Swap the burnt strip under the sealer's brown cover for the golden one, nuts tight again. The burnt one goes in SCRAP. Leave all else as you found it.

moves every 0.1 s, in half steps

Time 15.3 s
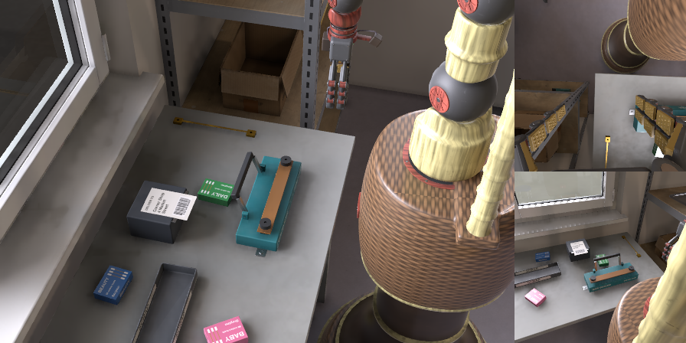C546 R547795605500600500484500401132e575636558

R501496499500500500460
R496498493500512500460
R490500485500532500460
R479502473500560500500
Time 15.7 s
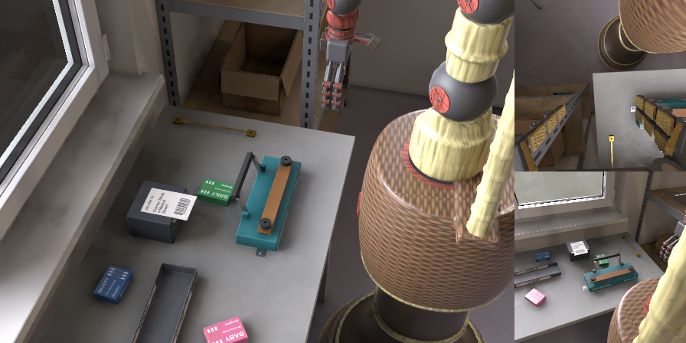C546 R546795603500600500469500405131e574636558

R467504462500586500500
R459506454500604500460
R457508449500612500460
R457510449500616500460
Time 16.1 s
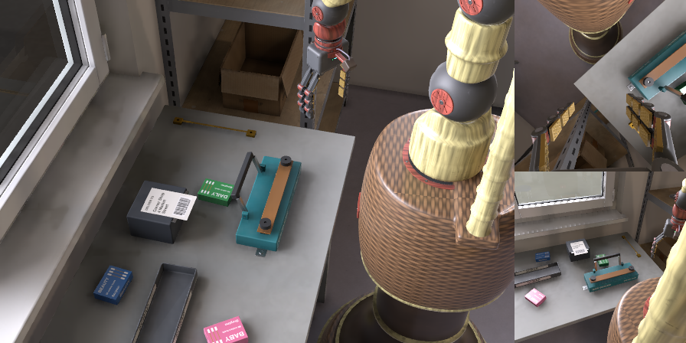C546 R537797594501600501414501448100e570636555

R459510451499616501460
R459512451500616503460
R459512451500616503460
R458514448500616500465
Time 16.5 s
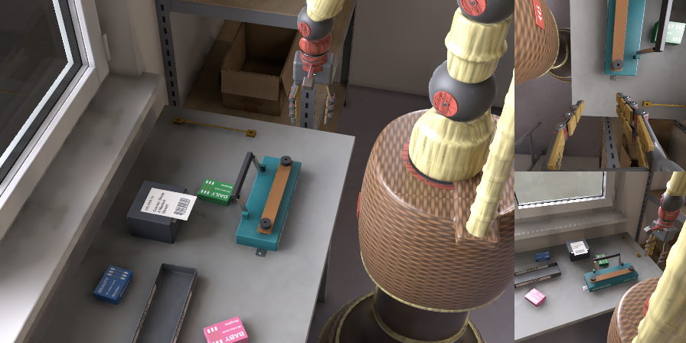C546 R528800585500600501403500526063e564638552

R459514451499616501500
R459516451499616501500
R459518454500618503500
R459520457501616501500
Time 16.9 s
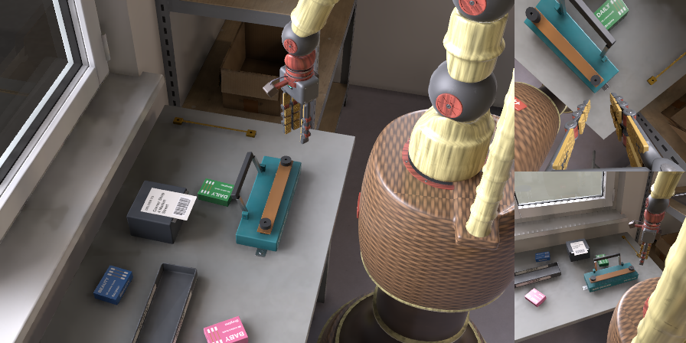C546 R519804575500600501452500588042e558640549

R463524458500612500500
R469528464499602501500
R480528475500584503500
R489524486500562503500
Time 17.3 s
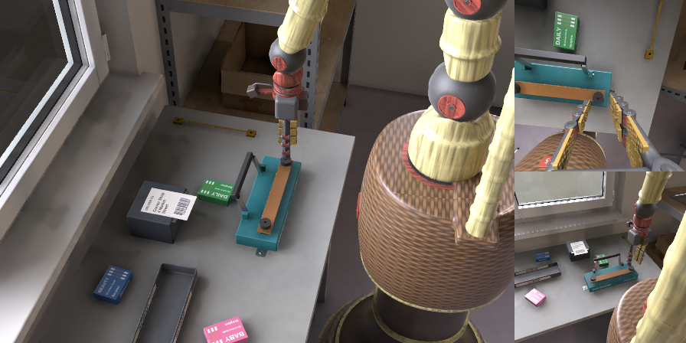C546 R513810569500600501515499599042e550644548

R497516494499534501500
R500510497
R501504501
R503502500
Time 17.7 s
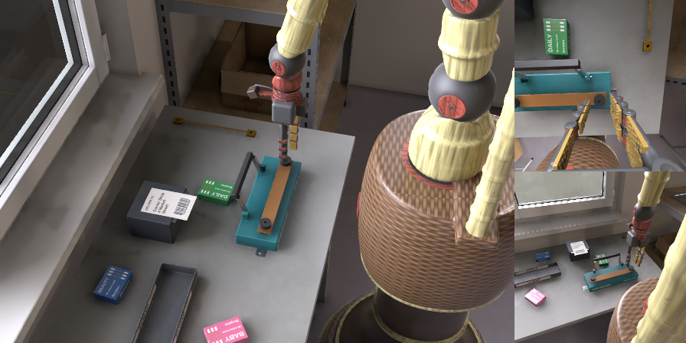C546 R513813569500600500524500597042e548646549

hold
R501498499
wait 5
R504496499
hold
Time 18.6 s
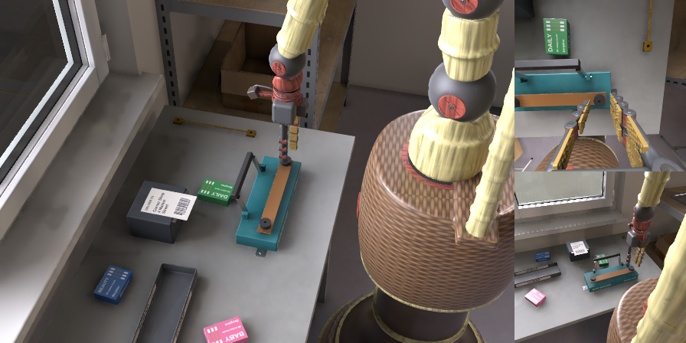C546 R513813569500600500524500597042e548646549

hold
hold
R501506499
R503514497501502499500
R504524496
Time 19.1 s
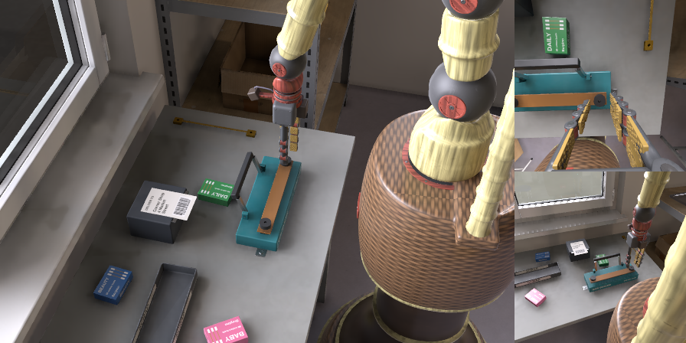C546 R513814568500600500525500597042e547647549

R503526497
R501522499
R501512499
hold
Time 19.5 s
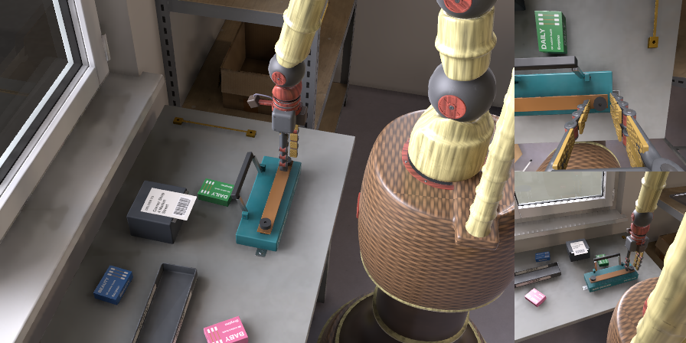C546 R513819568501600500525500597042e544651551

R503498500
hold
hold
hold
R501498499501500501472
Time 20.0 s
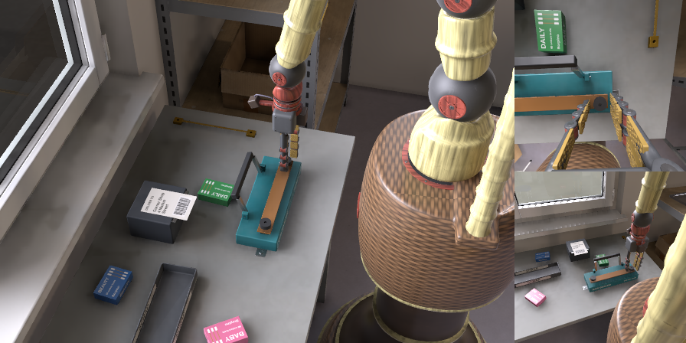C546 R513819568501600500525500597042e544651551

hold
hold
hold
hold
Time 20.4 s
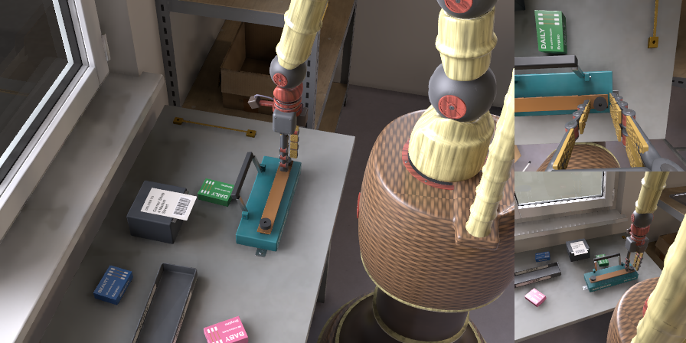C546 R513819568500600501525499597038e544651550

hold
hold
hold
hold
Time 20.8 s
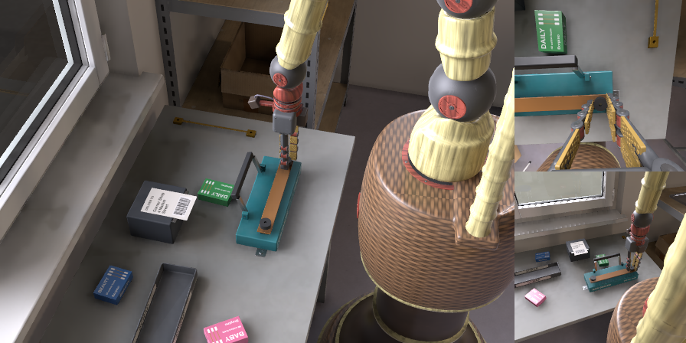C546 R513819568500600501525499597026e544651550

hold
R501496501500496500500
R501496501500490500500
R501496501500476500500
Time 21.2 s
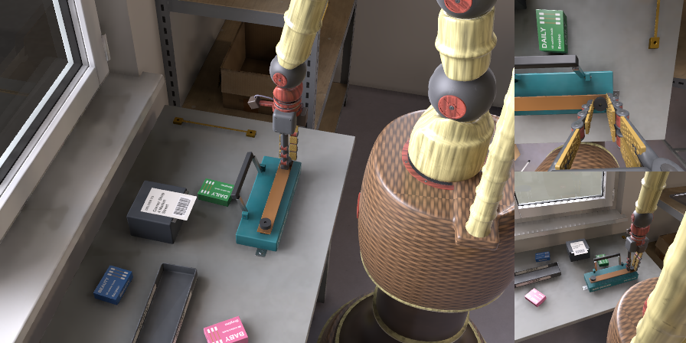C546 R513819568500600501523499597026e544651551

R503496500500458500500
R503496500500430500500
R503496500500402500500
R501496501500380500500
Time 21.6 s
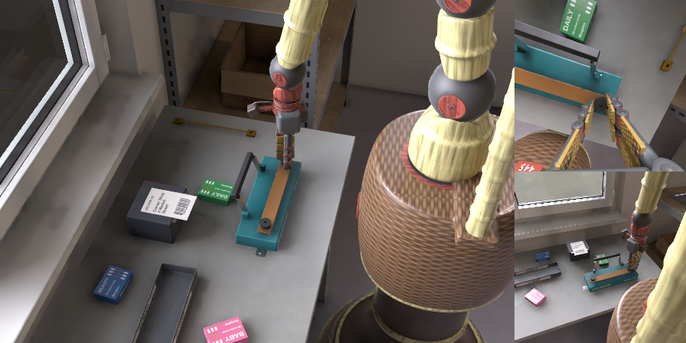C546 R513819568500600501479499598025e544651551

R501496501500374500500
R501496501500372500500
R501496501500372500500
R501496501500372500500
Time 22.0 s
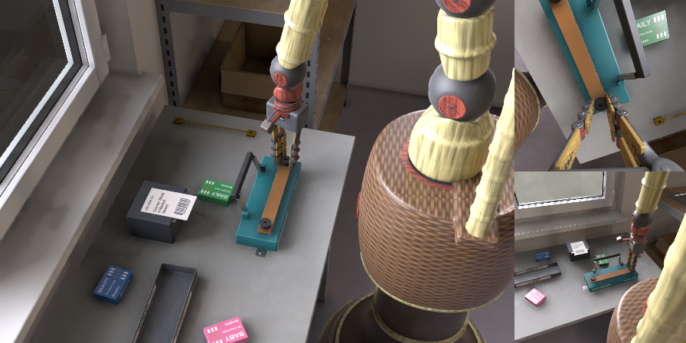C546 R513819568500600501411499546025e543651551

R501496501499372499500
R500496500499372499500
R501496499500372500500
R503496500500370500500
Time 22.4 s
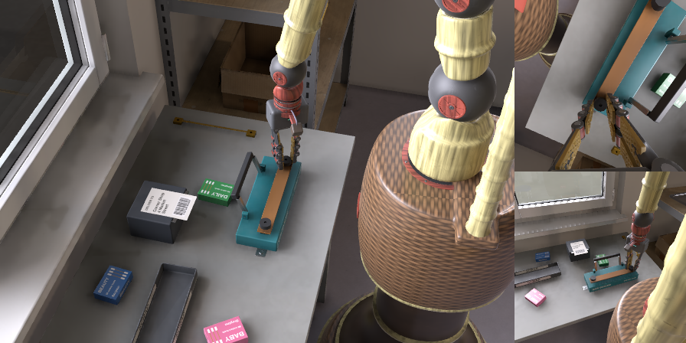C546 R513819568499600500408500461025e543651551

R503496500501370499500
R503496500501372499500
R503496500500372500500
R503496500501372499500
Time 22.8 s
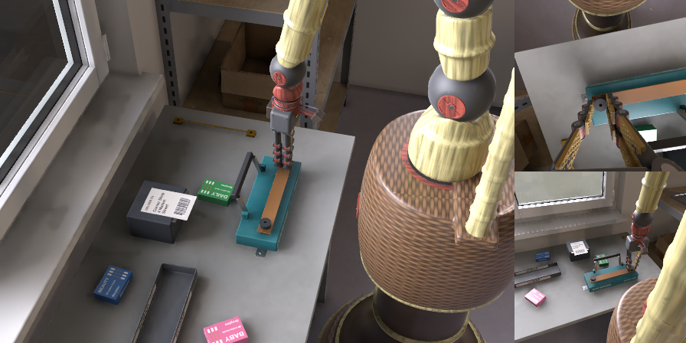C546 R513819568499600500472500404025e543651551

R503496500501370499500
R503496500501370499500
R503496500500372500500
R504496501500372500500
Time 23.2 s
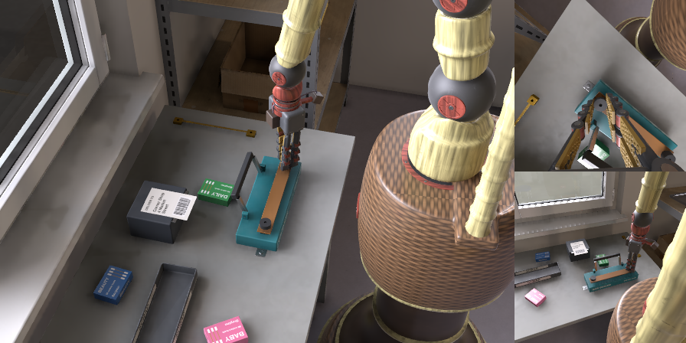C546 R513819568499600500556500417025e543650552

R504496501501372499500
R504496501501370499500
R504496501501370499500
R503496503500372500500
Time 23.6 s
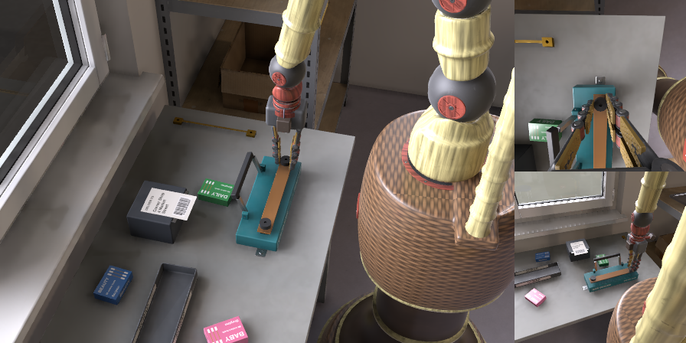C546 R513819568500600500600500492025e542650551

R503496503500372500500
R503496503500386500500
R503496503500410500500
R503498503500444500500
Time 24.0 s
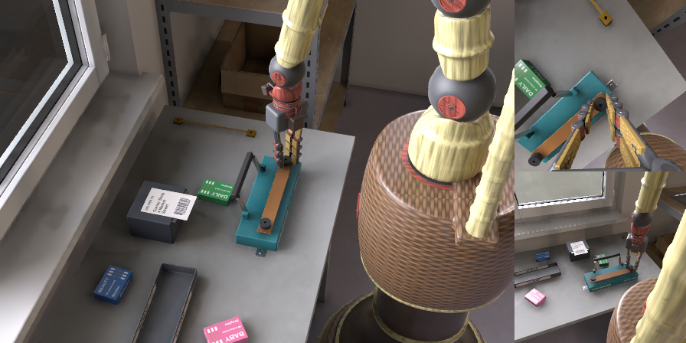C546 R513819568500600500578500563025e542650552

R503498503501474501500
hold
hold
R501498501500500500500
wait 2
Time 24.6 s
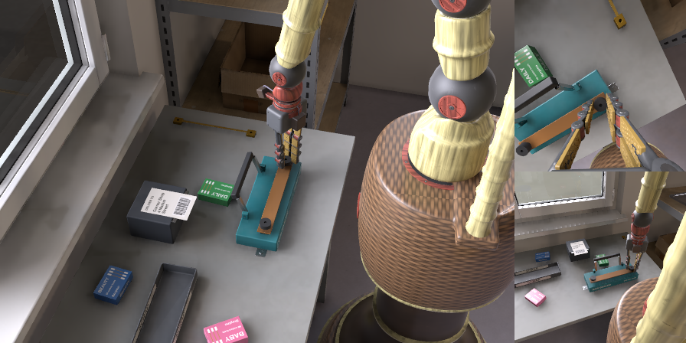C546 R513819568500600500569500572025e542650552

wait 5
R501498501500500500510
R501498501500504500509
R501498501500510500500
R501498501500528500500
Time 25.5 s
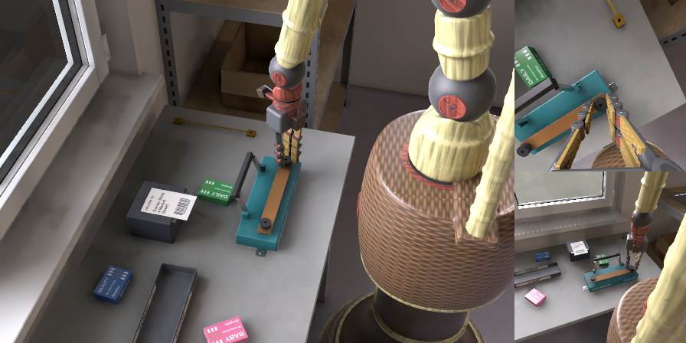C546 R513819568500600500571500570025e542650552

R501498501500550500500
R501496501500584500500
R503496500501610501500
R503496500501624501500
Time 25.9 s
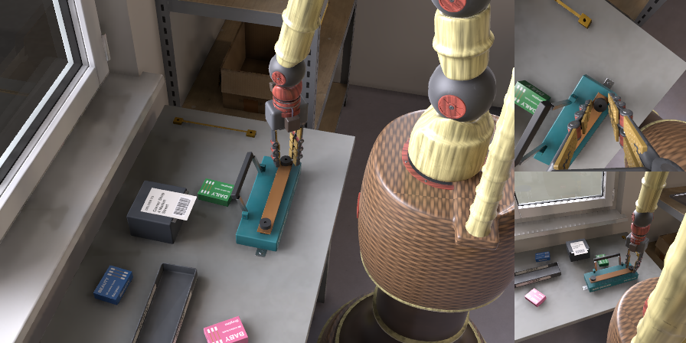C546 R513819568500600500597500526034e542650552

R501498499500628500500
R500498500500630500500
R500498500500630500500
R503496500500628500500
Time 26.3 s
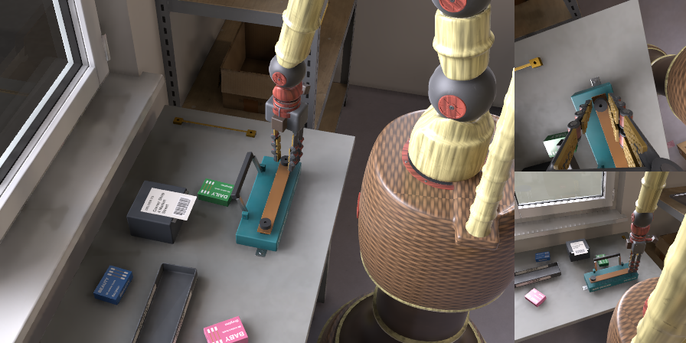C546 R513819568500600500581500441034e542650552

R503496500500628500500
R503498500500628500500
R501498499500630500500
R501498499500630500500
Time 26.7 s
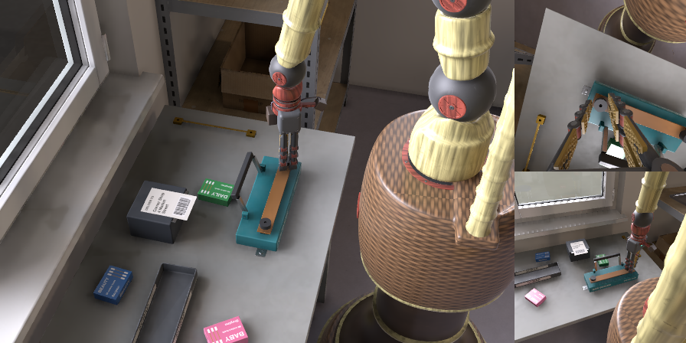C546 R513819568500600500506500400034e542650552

R501496499500628500500
R503496500500628500500
R503496500500628500500
R504498499500630500500
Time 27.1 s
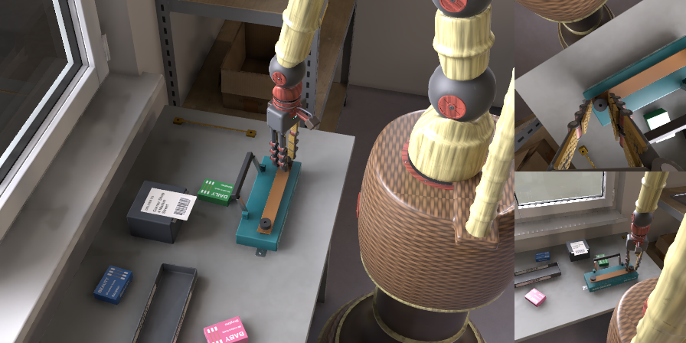C546 R513819568500600500426500432034e542650552

R503498497500630500500
R501498499500628500500
R501496499501628501500e501504496
R501496499501628501500
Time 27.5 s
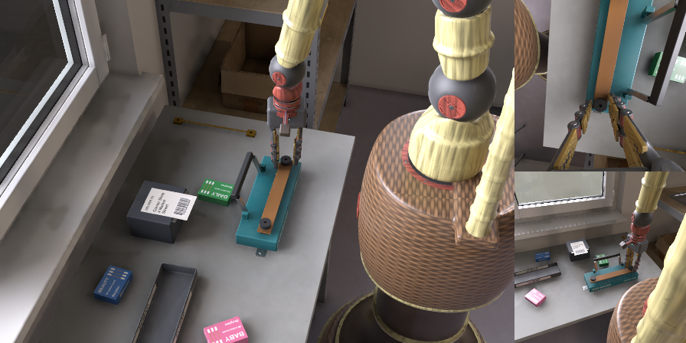C546 R513819568500600500401500515034e543650551

R501496499500630500500
R501496499500628500500
R500498500500624500500
R501500499500602500500
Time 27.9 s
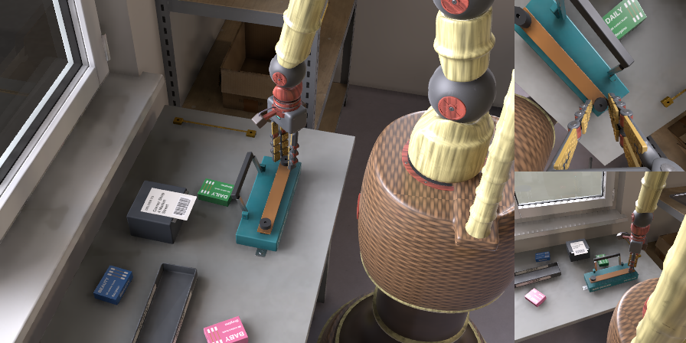C546 R513819568500600500448500586034e543650551

R503498500500574500500
R503498500500540500500
hold
hold
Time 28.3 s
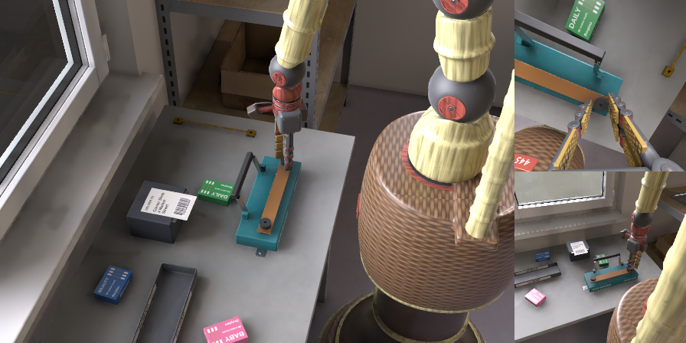C546 R513819568500600500481500598034e543651551

hold
R501496499501496501487
R501496499500490500500
R503496500500474500500
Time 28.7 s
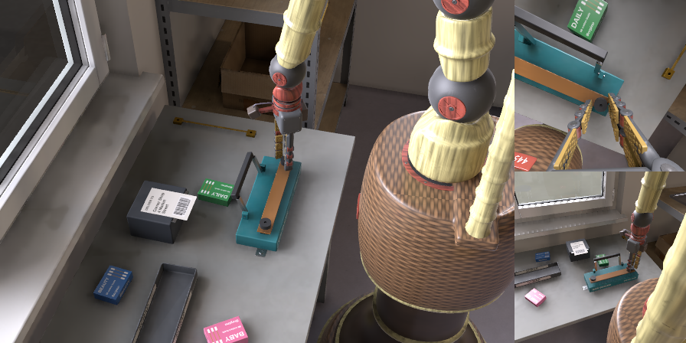C546 R513819568500600500476500597034e543651551

R501498501500450500500
R503498500500418500500
R501498499500390500500
R501498499500374500500
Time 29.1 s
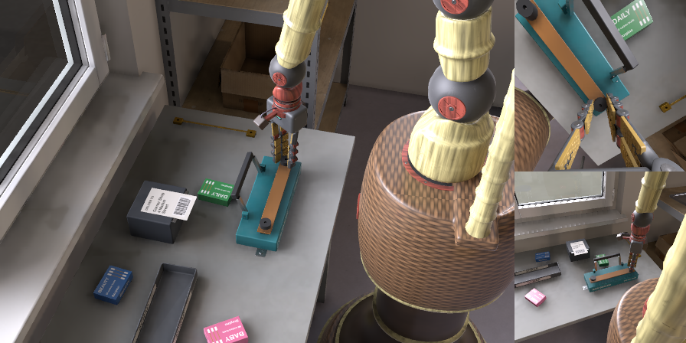C546 R513819568500600501425499566026e543651551

R503498500500370500500
R503498500500372500500
R503498500500372500500
R503498500499372499500
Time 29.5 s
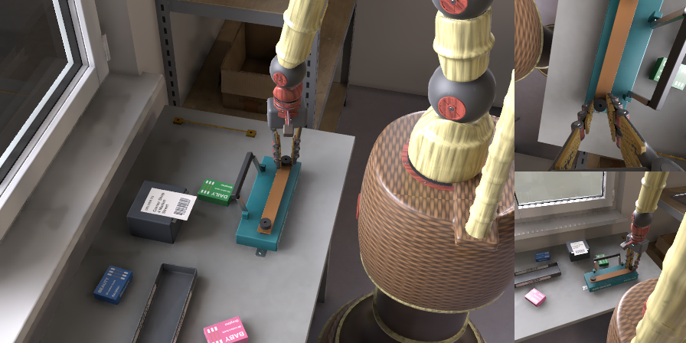C546 R513819568499600501401500484026e543650551

R503498500499370499500
R503498500500370500500
R503498500500370500500
R503498500500372500500
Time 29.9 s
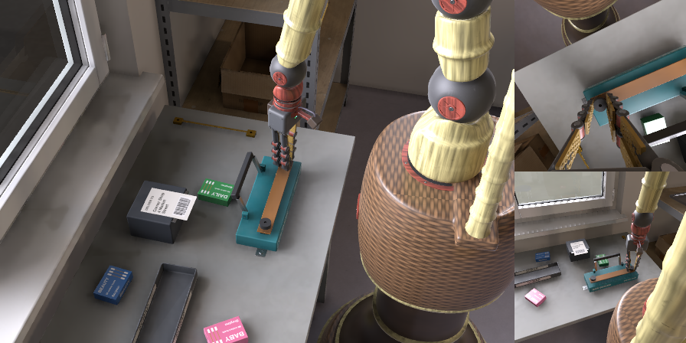C546 R513819568499600500451500413026e543650551

R503498500500372500500
R503498500500370500500
R503498500501370499500
R501498499501370499500
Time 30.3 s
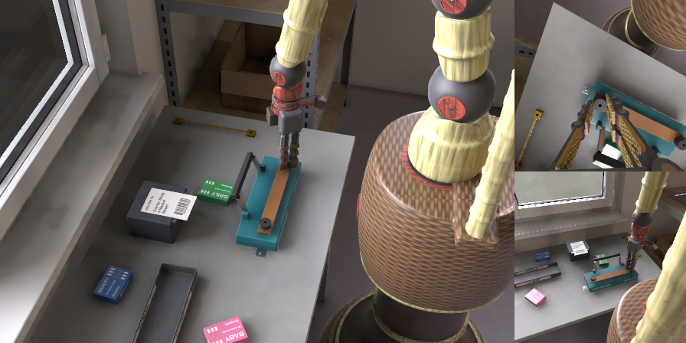C546 R513819568500600500536501407026e543650551

R500498500500370500500
R500498500500372500500
R500498500500372500500
R501498499500370500500
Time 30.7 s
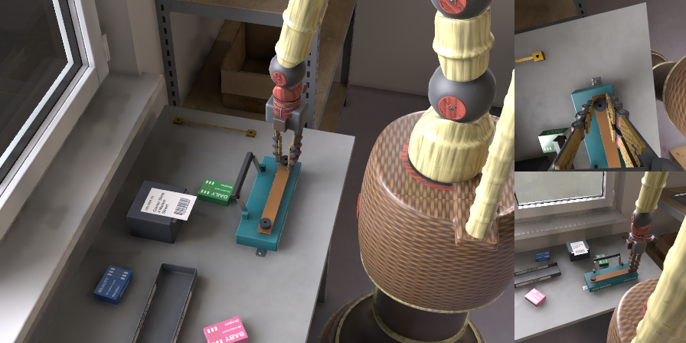C546 R513819568500600500595500470026e542650551

R501498499500370500500
R501498499500372500500
R501498499500376500500
R501498499500398500500
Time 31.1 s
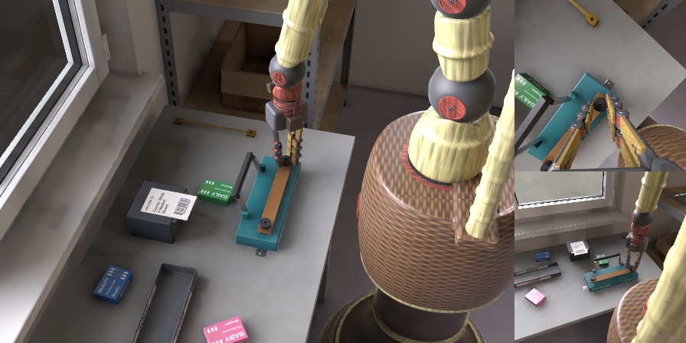C546 R513819568500600500585500553026e542650551

R501498499500426500500
R501498499500462500500
R501498499500486500500
hold
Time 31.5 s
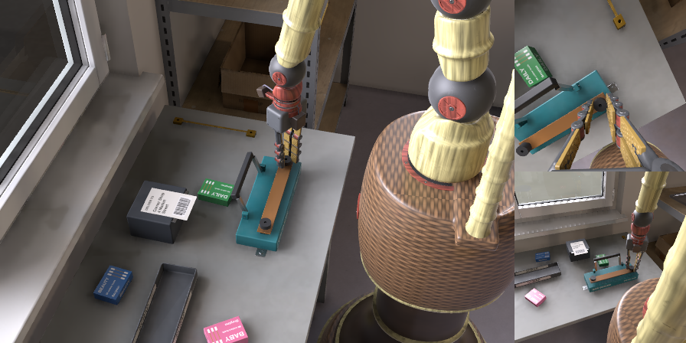C546 R513819568500600500570500572026e542650551

hold
R501498499500502500510
R501498499500508500508
R501498499500528500500
R501498499500550500500
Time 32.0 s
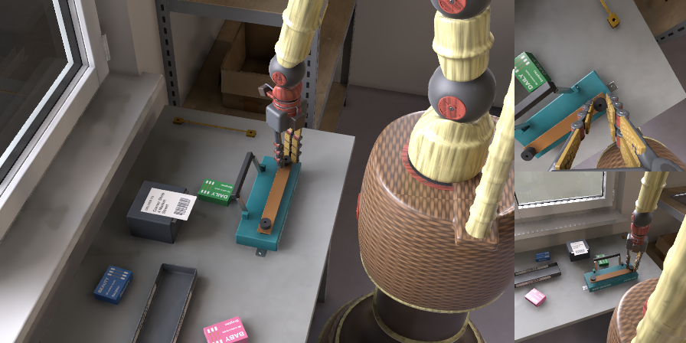C546 R513819568500600500578500563026e542650551

R501498499500582500500
R500496500501610501500
R501496501501626501500
R503496500500628500500
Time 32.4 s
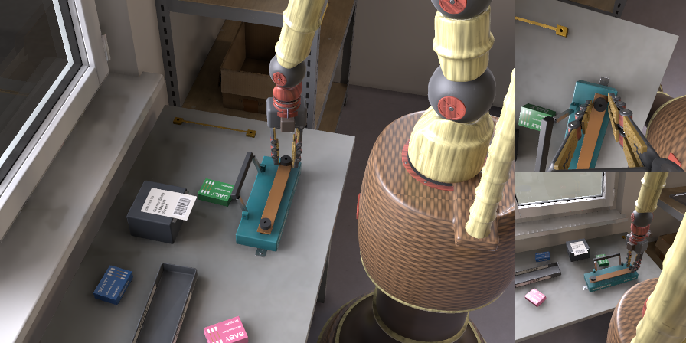C546 R513819568500600501600500493034e542650551

R503498500500628500500
R500498500500628500500
R500498500500630500500
R503496500500630500500
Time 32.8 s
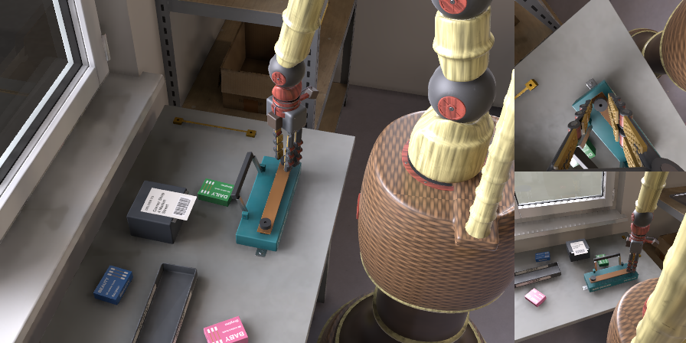C546 R513819568500600500557500418034e543650551

R503496500500630500500
R503496500501628501500
R503498500500628500500
R504498499500628500500
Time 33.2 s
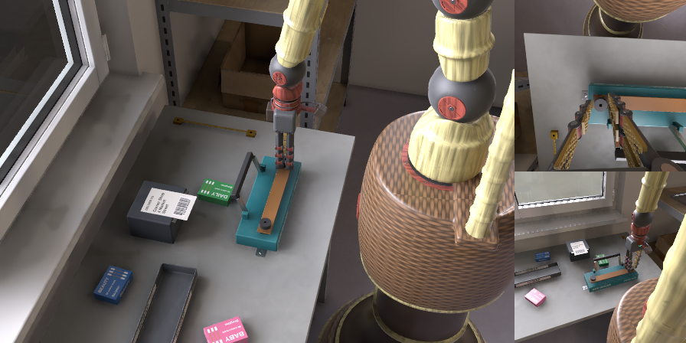C546 R513819568500600500473500404034e543650551

R503498500500630500500
R501498499500628500500
R501498499500628500500
R503498497500628500500
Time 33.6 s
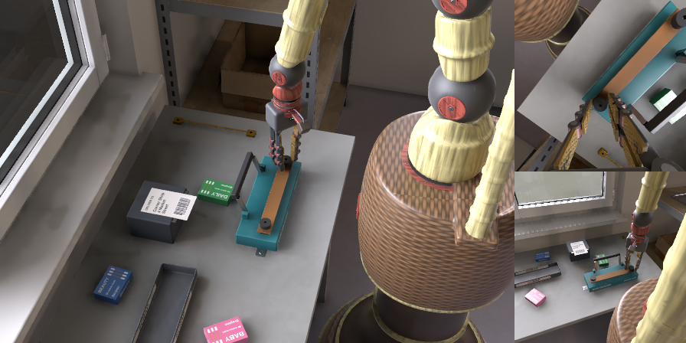C546 R513819568500600500408500460034e543650551

R503496497500630500500
R501496499500630500500
R501496499501628501500
R501498499501628501500
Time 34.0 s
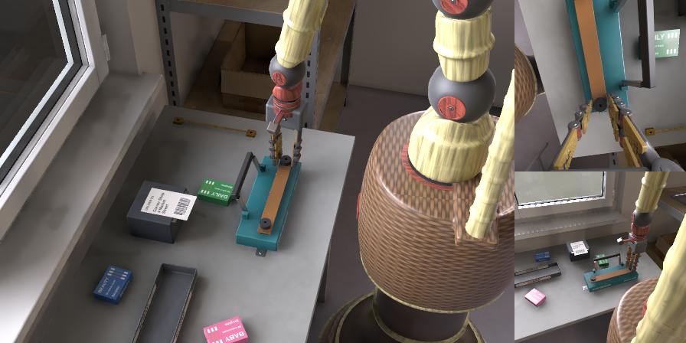C546 R513819568500600501411499546034e543650551

R501498499500628500500
R503498500500624500500
R503498500500602500500
R501496499500574500500
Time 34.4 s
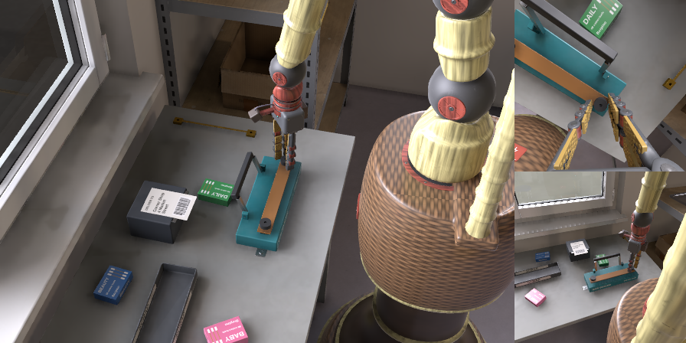C546 R513819568500600500469500595034e543650551

R500496500500540500500
hold
hold
hold
R501498499500496500487
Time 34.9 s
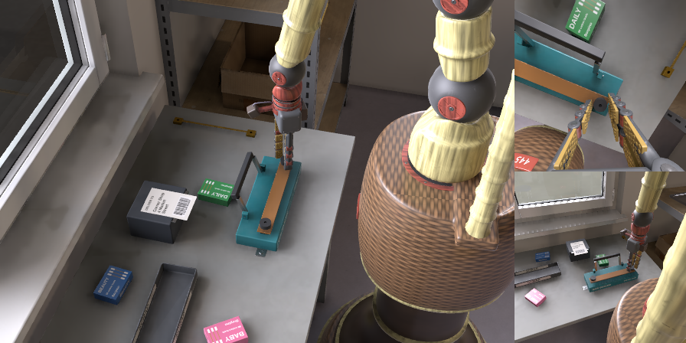C546 R513819568500600500480500598034e543650551

R501498499500492500500
R503498500500474500500
R503496500500450500500
R503496500500416500500
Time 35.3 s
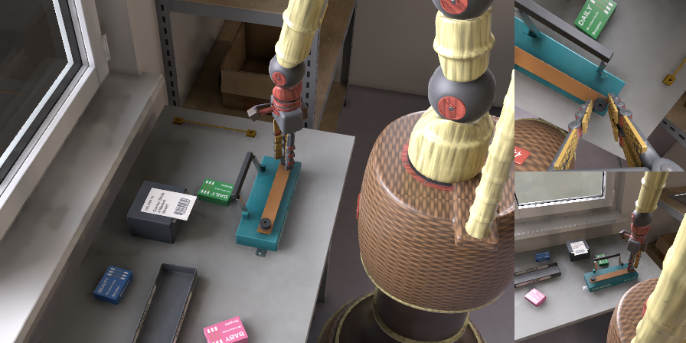C546 R513819568500600500463500593031e543650551

R501496499500390500500
R503498500499376501500
R503498500499372501500
R503498500500370500500
